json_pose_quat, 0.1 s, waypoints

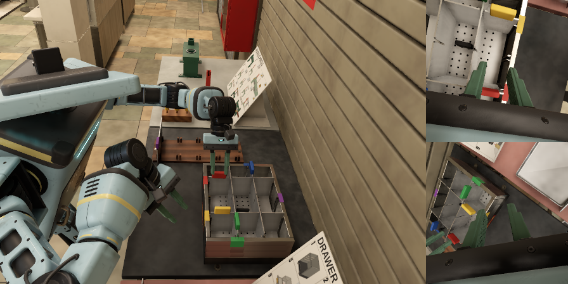R 427 -167 292, 53 5 -84, -53 -76 -38, 33. L 529 89 212, 6 -46 -89, -99 -11 -1, 33. Base. Camera 505 -709 938, -1 79 -61, 100 6 7
{"right": {"position": [0.427, -0.167, 0.292], "rotation": [0.120, -0.903, 0.327, -0.252], "gripper": 0.033}, "left": {"position": [0.529, 0.089, 0.212], "rotation": [0.156, 0.723, -0.648, 0.181], "gripper": 0.033}, "base": [0.000, 0.000, 0.000]}

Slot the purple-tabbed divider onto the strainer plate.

{"right": {"position": [0.427, -0.166, 0.292]}, "left": {"position": [0.479, 0.147, 0.211], "rotation": [0.160, 0.723, -0.648, 0.178]}, "base": [0.000, 0.001, 0.000]}
